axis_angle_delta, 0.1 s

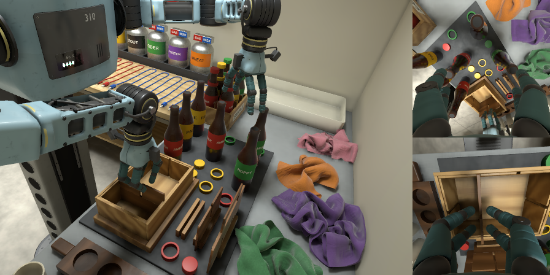R 359 -94 129, 0 1 -100, 5 100 1, 18, tips 19 -18 131, 19 16 131, -19 17 131, -19 -17 131. L 506 177 295, 0 0 -100, 79 -62 0, 112, tips 19 66 131, 19 -66 131, -19 -66 131, -19 66 131. Base. Camera 651 -456 608, -28 76 -59, 90 42 11

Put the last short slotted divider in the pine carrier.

right position: 3.0 0.5 2.0; rotation: -0.01 -0.09 -1.00 16.6; gripper: 1.2; thumb: 0.0 0.4 -0.1; index: 0.0 -0.7 -0.2; middle: 0.0 -0.7 -0.2; ring: 0.0 0.6 -0.2
base: 0.0 0.0 0.0
